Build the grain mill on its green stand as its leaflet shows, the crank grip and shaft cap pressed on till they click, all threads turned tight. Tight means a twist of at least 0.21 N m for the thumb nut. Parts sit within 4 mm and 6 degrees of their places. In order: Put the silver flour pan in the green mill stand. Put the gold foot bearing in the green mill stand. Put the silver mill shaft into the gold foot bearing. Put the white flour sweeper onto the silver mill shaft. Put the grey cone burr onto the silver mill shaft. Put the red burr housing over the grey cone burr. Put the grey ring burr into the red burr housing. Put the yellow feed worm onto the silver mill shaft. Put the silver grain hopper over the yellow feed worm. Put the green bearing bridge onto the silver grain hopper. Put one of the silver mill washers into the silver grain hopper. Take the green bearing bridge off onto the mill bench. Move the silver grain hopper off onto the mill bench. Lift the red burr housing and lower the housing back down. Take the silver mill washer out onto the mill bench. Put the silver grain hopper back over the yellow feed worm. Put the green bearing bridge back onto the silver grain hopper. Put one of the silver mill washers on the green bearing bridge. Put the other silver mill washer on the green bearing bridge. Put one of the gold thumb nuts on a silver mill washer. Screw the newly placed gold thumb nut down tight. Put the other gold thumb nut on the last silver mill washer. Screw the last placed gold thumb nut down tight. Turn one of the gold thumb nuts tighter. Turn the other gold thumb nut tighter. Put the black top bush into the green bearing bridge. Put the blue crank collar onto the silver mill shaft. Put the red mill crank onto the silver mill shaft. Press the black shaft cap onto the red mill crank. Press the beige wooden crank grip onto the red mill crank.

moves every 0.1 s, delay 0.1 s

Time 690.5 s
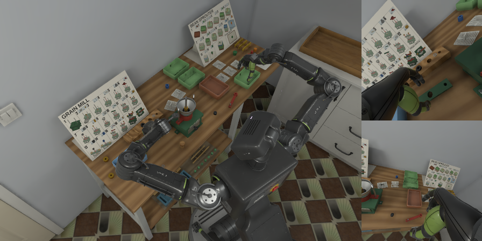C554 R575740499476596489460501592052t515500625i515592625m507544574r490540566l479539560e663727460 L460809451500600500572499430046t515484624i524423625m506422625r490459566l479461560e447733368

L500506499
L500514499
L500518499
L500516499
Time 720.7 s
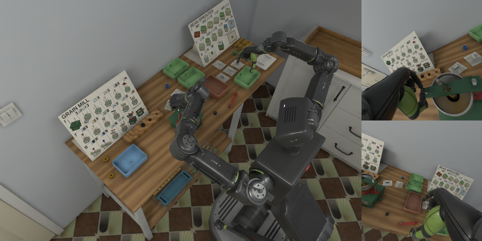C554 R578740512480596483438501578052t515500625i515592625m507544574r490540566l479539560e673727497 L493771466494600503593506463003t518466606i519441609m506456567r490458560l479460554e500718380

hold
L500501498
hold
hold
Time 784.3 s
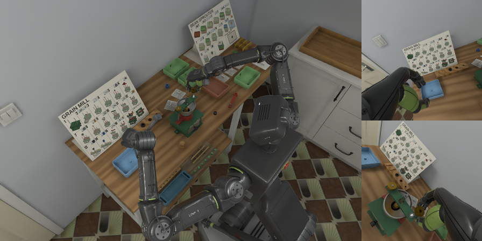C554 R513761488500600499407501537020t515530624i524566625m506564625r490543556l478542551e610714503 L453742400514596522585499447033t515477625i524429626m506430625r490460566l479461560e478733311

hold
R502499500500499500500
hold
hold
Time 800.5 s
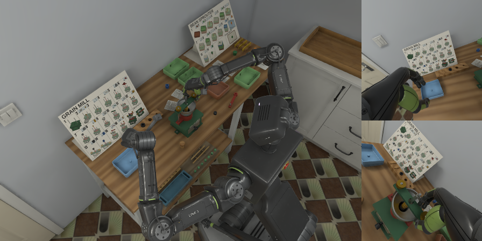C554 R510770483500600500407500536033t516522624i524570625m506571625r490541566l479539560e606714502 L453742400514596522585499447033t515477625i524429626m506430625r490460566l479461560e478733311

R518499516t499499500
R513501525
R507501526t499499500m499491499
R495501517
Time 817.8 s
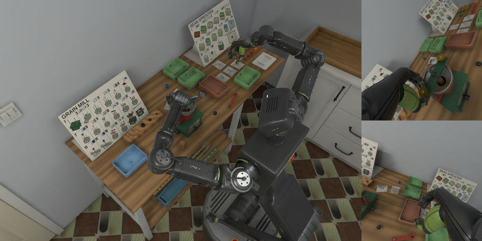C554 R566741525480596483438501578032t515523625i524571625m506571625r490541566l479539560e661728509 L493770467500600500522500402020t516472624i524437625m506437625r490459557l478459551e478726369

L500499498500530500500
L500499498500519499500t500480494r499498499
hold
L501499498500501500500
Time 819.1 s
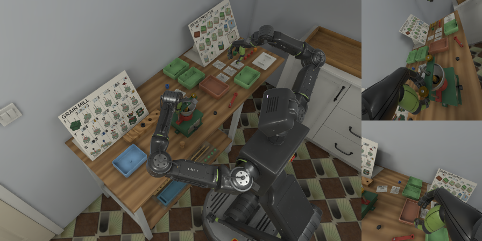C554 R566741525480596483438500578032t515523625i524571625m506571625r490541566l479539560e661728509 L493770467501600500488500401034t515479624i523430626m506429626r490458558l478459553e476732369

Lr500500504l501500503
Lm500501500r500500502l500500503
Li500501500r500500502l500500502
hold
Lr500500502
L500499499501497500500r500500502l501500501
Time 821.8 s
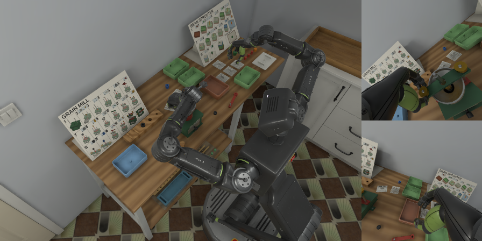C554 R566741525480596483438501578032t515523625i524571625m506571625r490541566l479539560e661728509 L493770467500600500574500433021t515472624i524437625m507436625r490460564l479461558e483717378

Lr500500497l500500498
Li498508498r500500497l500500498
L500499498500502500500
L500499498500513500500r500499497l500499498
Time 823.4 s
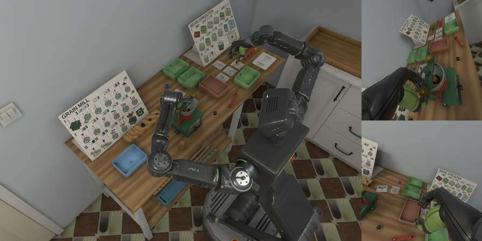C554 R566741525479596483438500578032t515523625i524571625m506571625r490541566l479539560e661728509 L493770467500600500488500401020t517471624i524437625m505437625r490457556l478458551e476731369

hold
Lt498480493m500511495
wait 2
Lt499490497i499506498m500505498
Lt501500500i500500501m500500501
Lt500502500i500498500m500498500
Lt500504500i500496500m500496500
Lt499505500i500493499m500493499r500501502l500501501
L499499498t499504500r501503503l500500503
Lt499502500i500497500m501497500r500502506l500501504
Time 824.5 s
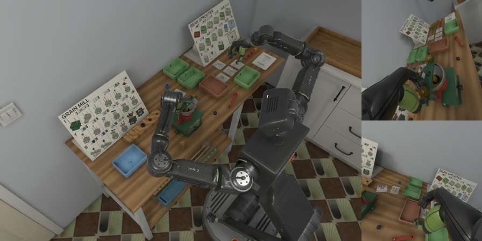C554 R566741525480596483438500578032t515523625i524571625m506571625r490541566l479539560e661728509 L493770467500600500488500401029t517476624i524432625m505432625r489458556l478459551e476731368

Lt499500500r500501504l501503504
Ll501502504
Lr500500502l501501504
Lr500500502l501500502
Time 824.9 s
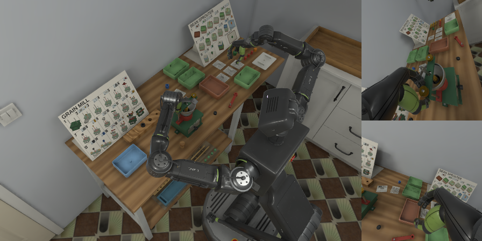C554 R566741525480596483438501578032t515523625i524571625m506571625r490541566l479539560e661728509 L493770467500600500488500401034t516478624i524429625m506429625r490460562l478461557e476731368

Lr500500502l500500502
Lr500500502l500500501
L501499498500491500500r500500502
L500499498500474500500
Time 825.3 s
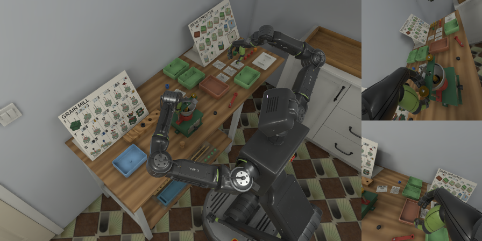C554 R566741525480596483438501578032t515523625i524571625m506571625r490541566l479539560e661728509 L493770467500600500488500401034t516478624i524429625m506429625r490460564l478461559e476731368

L500499499500462500500
L501499499500458500500
L501499499500457500500e512476517
L500499499501457500500
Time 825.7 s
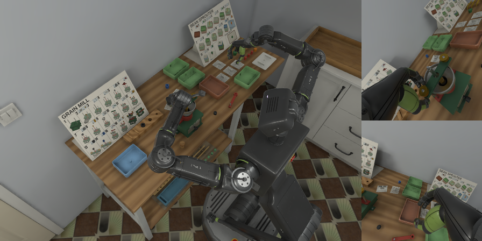C554 R566741525480596483438500578032t515523625i524571625m506571625r490541566l479539560e661728509 L493771466501600500544499410034t516478624i524429625m506429625r490460565l478461560e479724370

L500498499501466500500
L500498499500484500500
hold
L500500498
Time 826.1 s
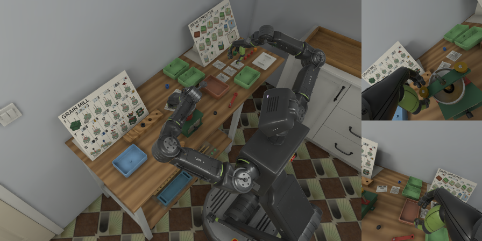C554 R566741526479596483438501578032t515523625i524571625m506571625r490541566l479539560e661728509 L493770467501600500574500433034t516478624i524429625m506429625r490460565l478461560e483717377

L500500498500500500500
hold
L501499499
hold
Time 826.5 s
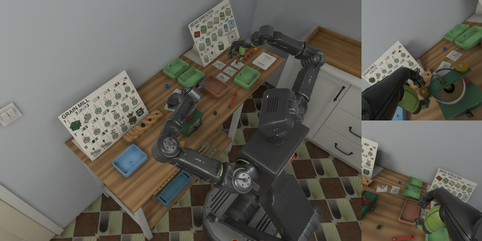C554 R566741525480596483438501578032t515523625i524571625m506571625r490541566l479539560e661728509 L493770466501600500574500433034t516478624i524429625m506429625r490460565l478461560e483717377

hold
L500499499
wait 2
Lt499496500i500505500m500505500
hold
Lt500496500i500505500m500505500
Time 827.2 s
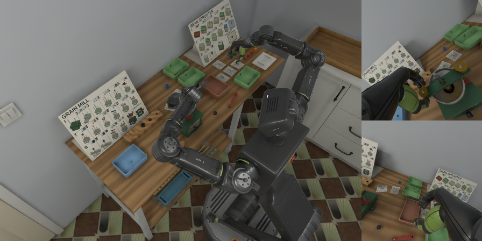C554 R566741525480596483438501578032t515523625i524571625m506571625r490541566l479539560e661728509 L493770467501600500574500433031t515477624i524430625m506430625r490460565l478461560e483717377

Lt500497500i500505500m500505500
Lt500501500i500505500m500505500
Lt500499500i500501500m500501500
Lt501491498i499504498m500503498r500500499l501500499
L501499498t502481495i499507497m499506497r500500497l501500497
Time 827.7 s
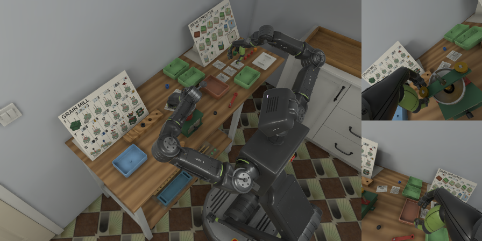C554 R566741525480596483438501578032t515523625i524571625m506571625r490541566l479539560e661728509 L493770467501600500574500433024t515475624i524436626m506436626r490460565l478461560e483717377

Lt502477493i498511497m499510496
Lt502479493r500500497l501500497
Li498512497m500511496r500500497l501499497
Lt502479493
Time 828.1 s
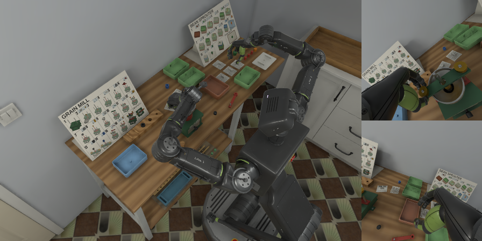C554 R566741525480596483438500578032t515523625i524571625m506571625r490541566l479539560e661728509 L493771467501600500574500433020t515471624i524436626m506436625r490460562l479461557e483717377

Lr500499497l500500498
Lm500510496r500499497l500500498
hold
L500499499500507500500
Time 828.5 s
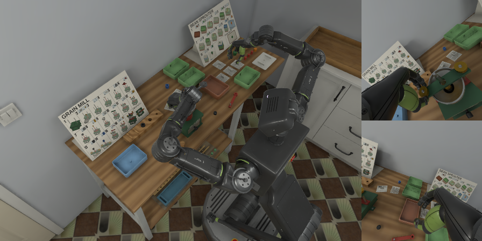C554 R566741525480596483438501578032t515523625i524571625m506571625r490541566l479539560e661728509 L493770467501600500574500433020t515472624i524436626m506437625r490460559l479461553e483717377

L500499499500520500500r500499499l500499499e494506487
L500499498500529500500
L500499498500532500500
L501499499500532500500t499479493r499499499l500499499
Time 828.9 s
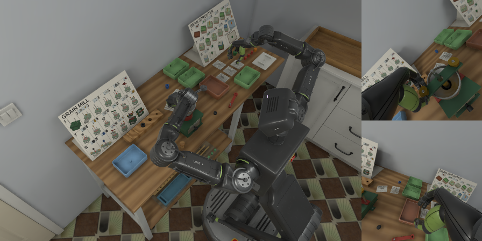C554 R566741525479596483438500578032t515523625i524571625m506571625r490541566l479539560e661728509 L493770467500600500555500417020t517472624i524436626m506437625r490459557l478460552e481720373

L501499499501532500500
L501499499501532500500
L500499498500532500500t497479493r500499499e495515498
L500498498500525500500
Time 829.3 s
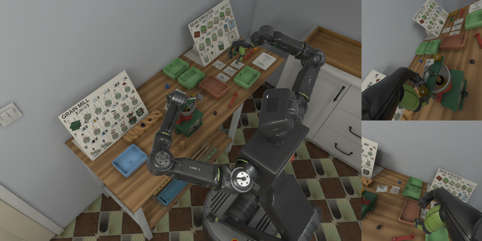C554 R566741525480596483438501578032t515523625i524571625m506571625r490541566l479539560e661728509 L493770467500600500511500401020t518471624i523437626m506437625r490458556l478459551e477728368

L501498499501513500500
hold
Lt495479493
hold
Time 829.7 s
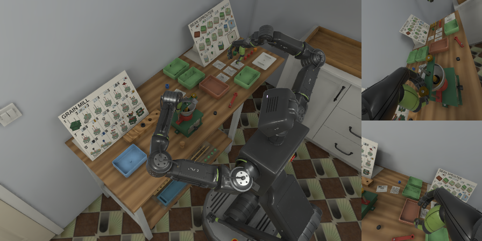C554 R566741525480596483438501578032t515523625i524571625m506571625r490541566l479539560e661728509 L493770467500600501488501401019t518471624i523437626m506437625r490457556l478459551e476731368

Lt497489497i499506498m500505498
L500499498t501500500i500499500m500501500
Lt500502500i500498500m500498500
Lt500504500i500496500m500496500
Lt499506500i500493500m500493500r500501502l500501501
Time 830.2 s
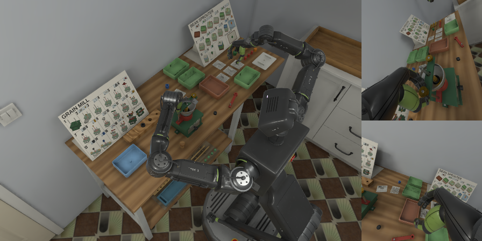C554 R566741525479596483438501578032t515523625i524571625m506571625r490541566l479539560e661728509 L493770467500600501488501401024t518474624i524435626m506435625r490457556l478459551e476731368

L500499499t498505500m500493500r500503503l501502503
Lt498502500i500497500m500496500r500502506l501502505
Lt498500500r500501504
hold
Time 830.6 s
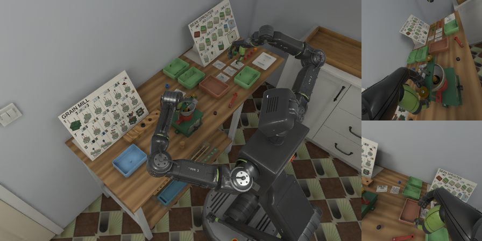C554 R566741525480596483438501578032t515523625i524571625m506571625r490541566l479539560e661728509 L493770467500600501488501401035t517479624i524429626m506428625r490460559l479461554e476731368

Lt499499500r500500502l500500502
L500499498r500500502
Lr500500502l500500502
Lr500500502
Lr500500502l501500502
L500499499500497500500r500500502
L500499499499482500500
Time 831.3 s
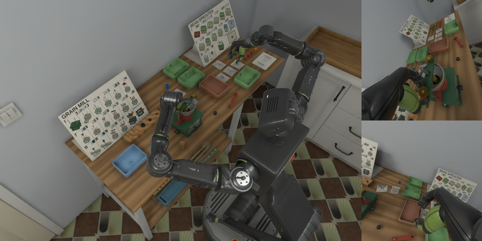C554 R566741525480596483438501578032t515523625i524571625m506571625r490541566l479539560e661728509 L493770467500600501488501401034t515478624i524429626m506428625r490460565l479461559e476731368

L500499498499466500500
L501499498500459500500
L501499499501458500500e511475513
L500499499500458500500
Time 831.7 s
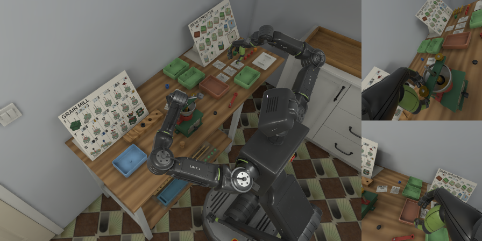C554 R566741525480596483438501578032t515523625i524571625m506571625r490541566l479539560e661728509 L493771467501600499522499402034t515478624i524429626m506428625r490460566l479461560e479724369

L500498499500460500500
L500499499500475501500
L500499499500491501500
L500499498500498500500
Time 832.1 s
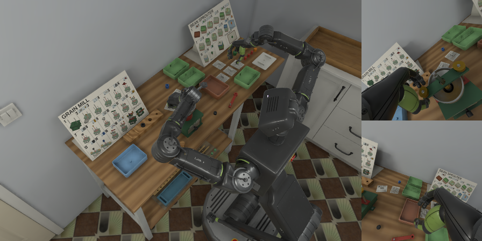C554 R566741526480596483438501578032t515523625i524571625m506571625r490541566l479539560e661728509 L493770467501600500572500431034t515478624i524429626m506428625r490460566l479461560e483716377

L500499498
hold
Lt500496500i500506500m500505500
hold
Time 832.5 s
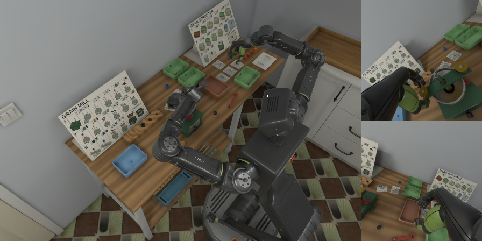C554 R566741525480596483438501578032t515523625i524571625m506571625r490541566l479539560e661728509 L493770467500600500575500434034t515478624i524429626m506428625r490460566l479461560e484716377

Lt500496500i500506500m500505500
Lt500496500i500506500m500505500
Lt500501500i500506500m500505500
Li500501499m500505500
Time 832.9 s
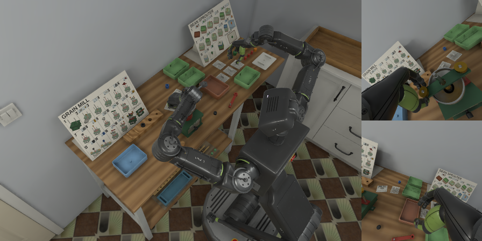C554 R566741525479596483438501578032t515523625i524571625m506571625r490541566l479539560e661728509 L493770467500600500575500433024t515474624i524435626m506435625r490460566l479461560e484716377

Lt500492498i499505498m500503498r500500499l500500499
Lt501481495i499509497m500506497r500500497l500500497
Lt502478494i498511497m500507496
Lt501484496i499509498m500506498r500500497l501500497
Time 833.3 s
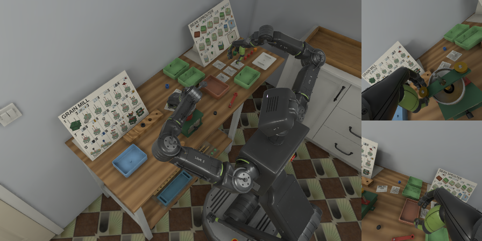C554 R566741525480596483438501578032t515523625i524571625m506571625r490541566l479539560e661728509 L493771467500600500574500433021t515473624i524437625m506436625r490460565l479461558e484716378

Li498509497m500507497r500500497l501499497
hold
Lr500500497l500500498
L500499498500502500500l500500498
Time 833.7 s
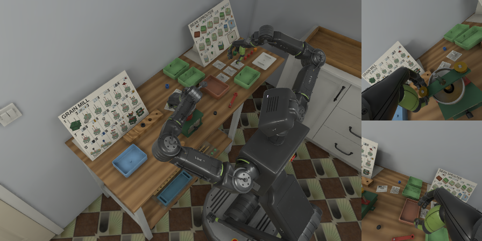C554 R566741525479596483438501578032t515523625i524571625m506571625r490541566l479539560e661728509 L493770467500600500574500433020t516472624i524437626m506436625r490460561l479460555e484716377

L500499498500513500500t501484495r500499497l500500498e496504490
L500499498500526500500
L500499498500531500500t500481494i499511497m499508497l500499499
L500499499500532499500t498480494i498513496m499509497r500499499l500499499
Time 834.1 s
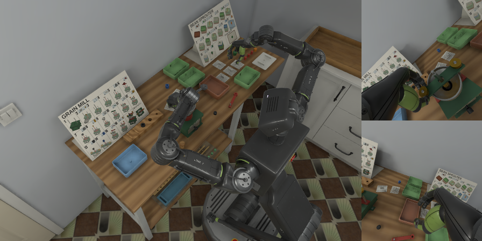C554 R566741526480596483438501578032t515523625i524571625m506571625r490541566l479539560e661728509 L493771467500600500565500424020t517472624i524437626m506437625r490460558l479460553e482719374

L500499499500532499500t496479493e492515487
L500499499501532500500i498514495r499499499l500499499
L501498498501532500500t495479493m501507497r499499499
L500498498501531500500
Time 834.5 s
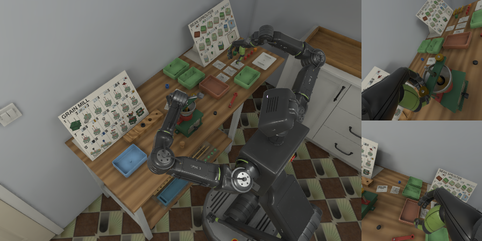C554 R566741525479596483438500578032t515523625i524571625m506571625r490541566l479539560e661728509 L493771467501600500517500401019t520471624i523436626m505438625r490458557l478459551e478725368

L500499499501520500500t494479493r500499499
L501499498
Lt492479493
hold
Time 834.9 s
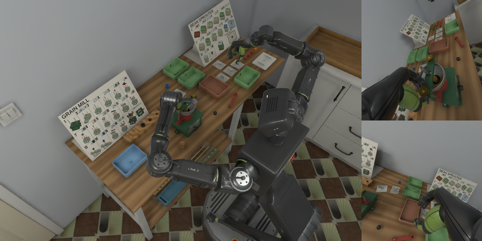C554 R566741525480596483438501578032t515523625i524571625m506571625r490541566l479539560e661728509 L493771467501600501488501401020t520472624i524436626m506438625r490457556l478458551e476731368

Lt496484495i499511497m500505498
Lt502495499i500504499m500502499
Lt505502500i500499500m500499500
Lt504504500i499497500m500497500
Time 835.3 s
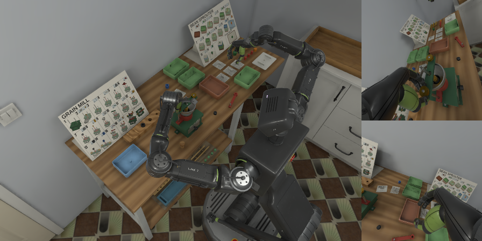C554 R566741525480596483438501578032t515523625i524571625m506571625r490541566l479539560e661728509 L493771467501600501488501401020t515471624i524435626m506438625r490457556l478458551e476731368

Lt503505500i499495500m500495500
Lt500506500i500493499m500492500r500501504l500502504
L500499499t498503500i500496499m500492500r500501503l500501503
Lt497501500m500496500r500502506l501502506
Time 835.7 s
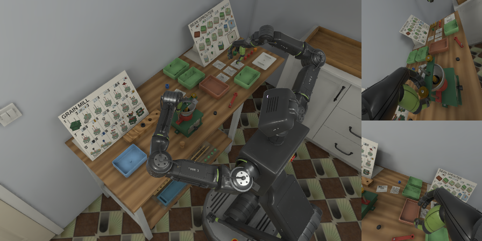C554 R566741525479596483438500578032t515523625i524571625m506571625r490541566l479539560e661728509 L493770467501600501488501401031t519477624i524430626m506432625r490458557l478459552e476731368

Lr500501504l501501504
Lt498499500l500500503
Lr500500502l500500502
Li500501500r500500502
Lr500500502
Lr500500502l501500501
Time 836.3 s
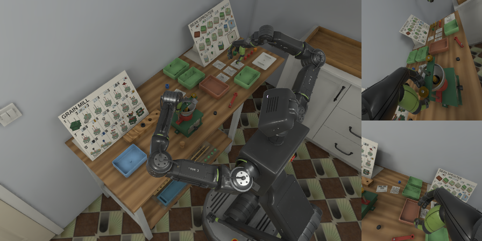C554 R566741525480596483438501578032t515523625i524571625m506571625r490541566l479539560e661728509 L493770467501600501488501401034t515478624i524428625m506428625r490459563l478461558e476731368

hold
hold
L499499498
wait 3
L500499499499482500500
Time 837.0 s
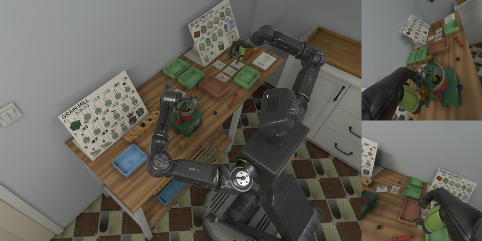C554 R566741525480596483438501578032t515523625i524571625m506571625r490541566l479539560e661728509 L493770467501600501488501401034t515477624i524429625m506428625r490459566l479461559e476731368

L500499499499464500500e507477500
L501498498500458501500
L501499498501458500500
L501499499501457500500e514476520
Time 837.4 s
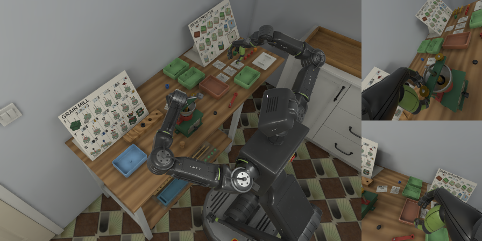C554 R566741525480596483438501578032t515523625i524571625m506571625r490541566l479539560e661728509 L493770466501600499529499404034t515477624i524429625m506428625r490459566l479461559e479723369

L500499499500461500500
L500498499500476501500
L500499499500491501500
hold
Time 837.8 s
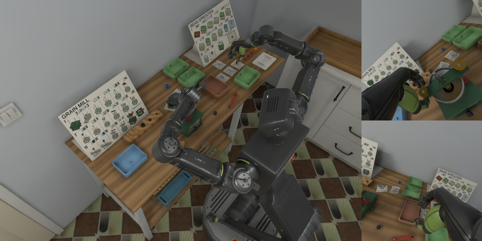C554 R566741526479596483438501578032t515523625i524571625m506571625r490541566l479539560e661728509 L493770467500600500573500432034t515477624i524429625m506428625r490459566l479461559e484716377

hold
hold
hold
hold
